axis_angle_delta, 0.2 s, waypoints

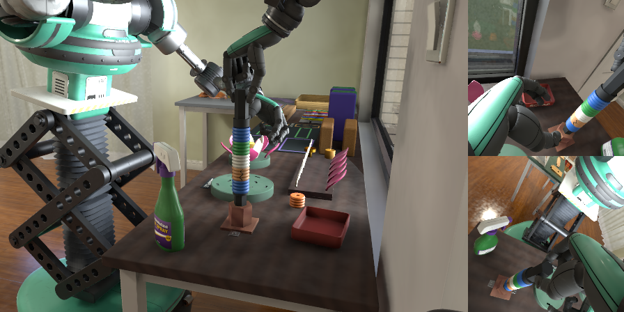R 520 -124 276, 0 -1 -100, -100 5 0, 9, tips 17 31 124, 15 64 126, 7 45 62, -11 43 56, -22 42 51. L 516 -18 175, 0 -80 -60, -100 -1 1, 55, tips 15 -12 124, 23 -82 125, 6 -82 125, -10 -40 66, -21 -39 60. Base. Camera 800 -821 370, -38 88 -28, 92 39 2

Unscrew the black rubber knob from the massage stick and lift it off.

right position: -0.1 -0.1 0.1; rotation: 0.00 0.03 -1.00 0.5; gripper: 0.0; thumb: -0.1 0.0 0.0; index: -0.1 0.0 0.0; middle: 0.0 0.0 0.0; ring: 0.0 0.0 0.0; little: 0.0 0.0 0.0
left position: 0.0 0.0 0.0; gripper: 5.6; thumb: 0.0 0.0 0.0; index: 0.0 0.0 0.0; middle: 0.0 0.0 0.1; ring: 0.0 0.0 0.0; little: 0.0 0.0 0.1
base: 0.0 0.0 0.0
